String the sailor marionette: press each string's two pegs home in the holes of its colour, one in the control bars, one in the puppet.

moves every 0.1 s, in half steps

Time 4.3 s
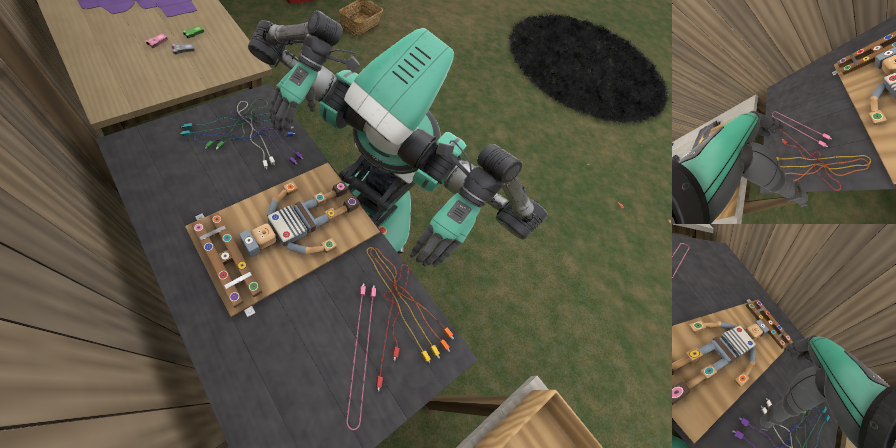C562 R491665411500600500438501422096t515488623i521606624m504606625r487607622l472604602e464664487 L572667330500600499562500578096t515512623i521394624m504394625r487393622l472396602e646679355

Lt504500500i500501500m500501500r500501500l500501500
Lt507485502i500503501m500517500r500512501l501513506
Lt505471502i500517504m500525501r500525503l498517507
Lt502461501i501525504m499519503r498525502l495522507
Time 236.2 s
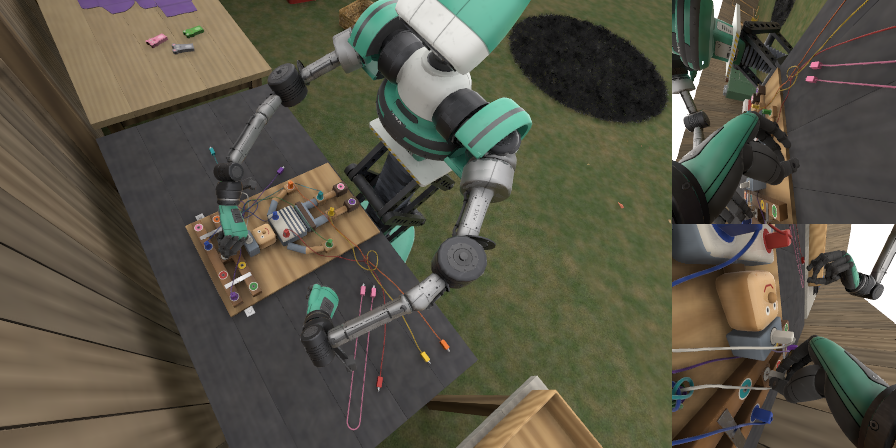C562 R444723339451570449572500430000t523537625i520560627m505544615r491533567l480534560e482673453 L508718302464590524444500417009t521470624i521437625m505456616r491467567l480466560e579651308

hold
Rt502493499i502504500
Rt503495499
Rt504495498i502504500
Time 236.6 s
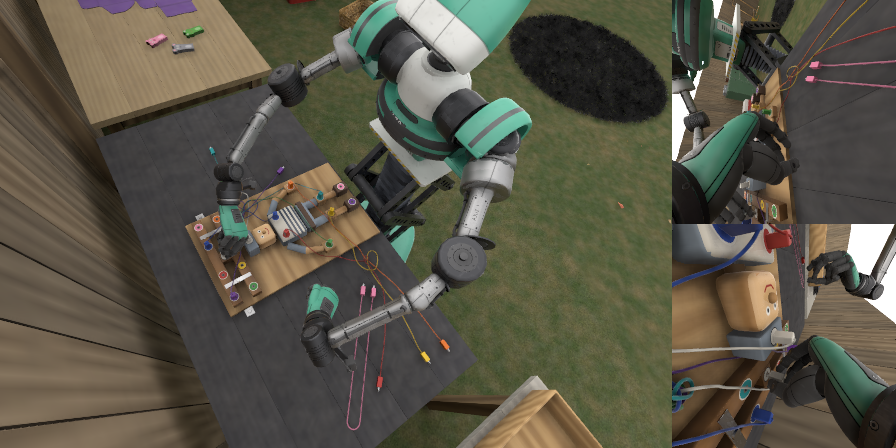C562 R444723338451570449572500430005t525533624i522563627m505543614r491533567l480534560e482673453 L508718302464590524444500417009t521470624i521437625m505456616r491467567l480466560e579651308

Rt499495500i501504500
Rt497498501i500504500
Rt496500502i499502500
Rt497501501i499499499
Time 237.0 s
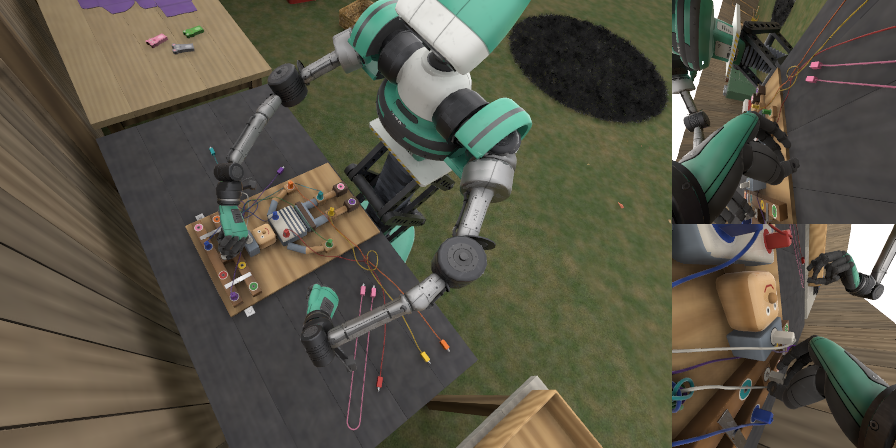C562 R444723338451571449572500430010t523530625i522567627m505543614r491533567l480534560e482673453 L508718302464590524444500417009t521470624i521437625m505456616r491467567l480466560e579651308

hold
hold
R503510499i500498499
R504512498
R504514498
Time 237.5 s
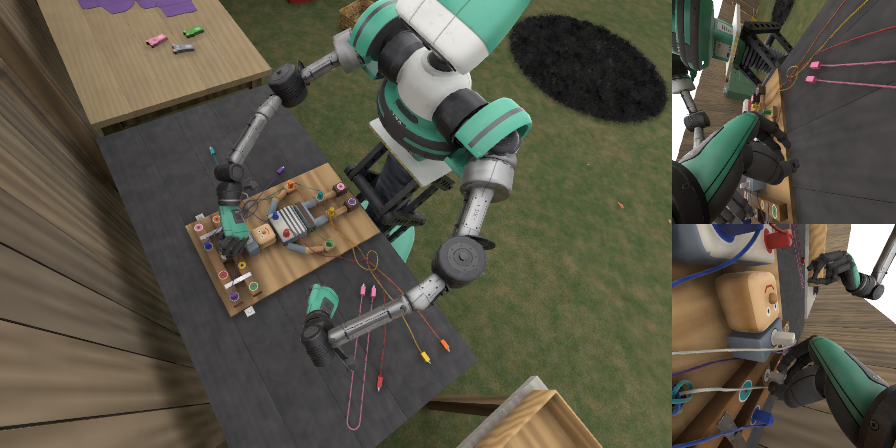C562 R445723338451570449572500430007t522530625i521563625m505542613r491533567l480534560e482673453 L508718302464590524444500417009t521470624i521437625m505456616r491467567l480466560e579651308

R503516499m500505505
R502518501m500508508
R502520501m500510509
R500522500m500512509
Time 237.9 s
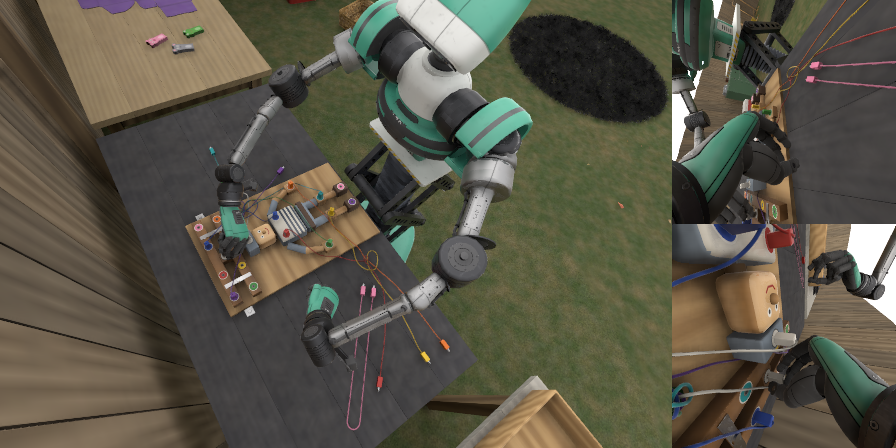C562 R445724338450570449572500430008t522530625i521563625m505544616r491533567l480534560e482673452 L509718302464590524444500417009t521470624i521437625m505456616r491467567l480466560e579651308

R500524500m499513509
R498522499m499514509
R499526497m498515509
R498528496m497515509
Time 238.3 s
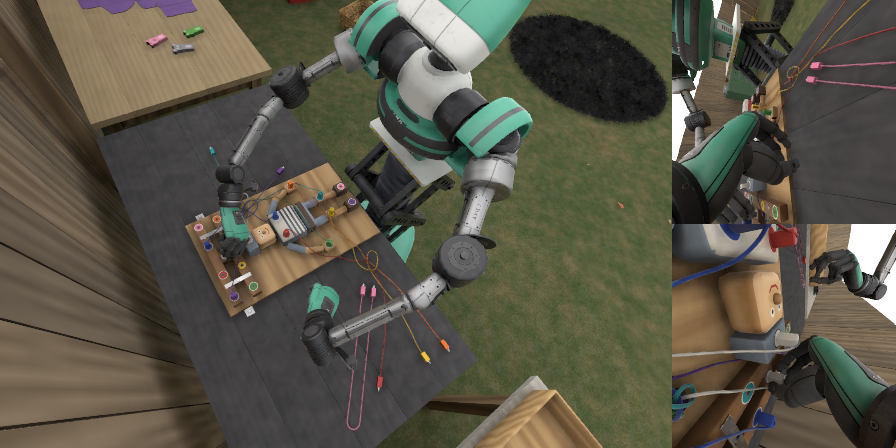C562 R445724338450570448572500430008t522530625i521563625m505543615r491533567l480534560e483674452 L509718303464590524444499417009t521470624i521437625m505456616r491467567l480466560e579651308

R498530496m497516510
Rm498517511
R500524500m499518511
R500502507m501518511e492492509
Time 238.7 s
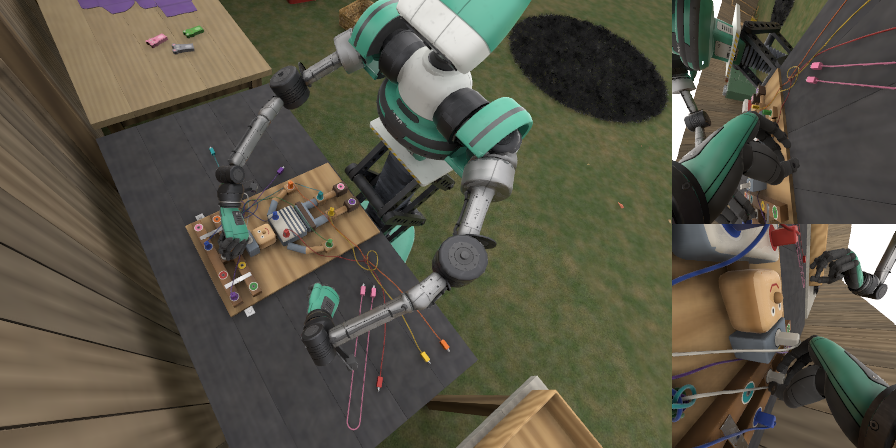C562 R444724338450570449572500430009t522530625i521563625m505544615r491533567l480534560e483674451 L509718303464590524444499417009t521470624i521437625m505456616r491467567l480466560e579651308

R501482513m502518511e486482522
R503480509
R503488502i499498500m501505504
Rm499490495
